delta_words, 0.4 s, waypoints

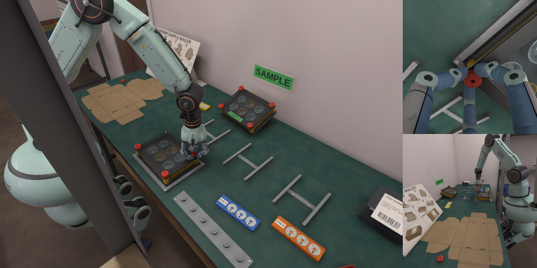R -45 626 611, 1 100 -1, -85 2 53, 17, tips 0 -11 145, 16 6 145, -19 10 146. Base. Camera 694, -2 65 76, 100 4 0

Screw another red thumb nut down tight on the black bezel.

R right 0 cw 20 close 2t500524484i468487477m533482477 B500500500
